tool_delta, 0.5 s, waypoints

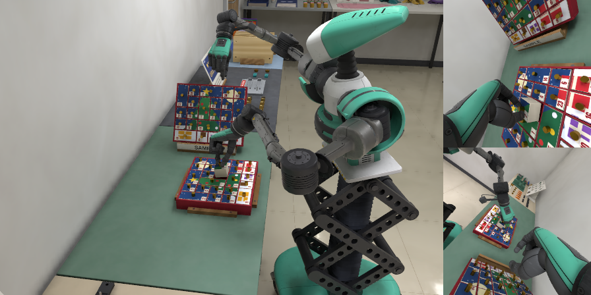R 9 508 1568, 1 100 0, -27 0 -96, 9, tips 15 30 124, 16 64 125, 7 43 74, -10 40 66, -21 39 59. L -6 733 1295, -22 93 -28, 72 -4 -69, 1, tips 15 -35 125, 16 -57 126, 6 -44 68, -10 -42 60, -22 -41 55. Base. Camera 826, 0 46 89, 100 0 0

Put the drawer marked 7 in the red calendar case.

R500500500500500500501t500500500i500500500m500500500r500500500l500500499 L498499510501501499499t501494498i501506497m500500501r500500500l500500500 B500500500
